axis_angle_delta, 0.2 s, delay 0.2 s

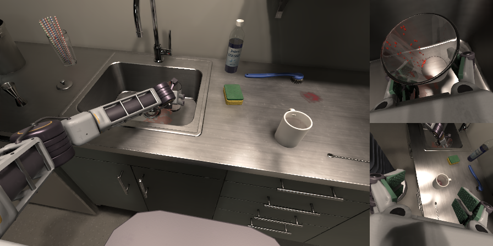R 427 -317 449, 33 57 -75, 90 -43 6, 112. L 821 200 58, 71 3 -71, 5 -100 0, 82. Camera 104 12 691, 67 12 -74, 17 -98 0

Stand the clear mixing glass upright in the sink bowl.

right position: 0.1 0.0 0.0; gripper: 11.2
left position: 0.0 0.0 -0.5; rotation: 0.43 0.89 -0.15 0.1; gripper: 11.0
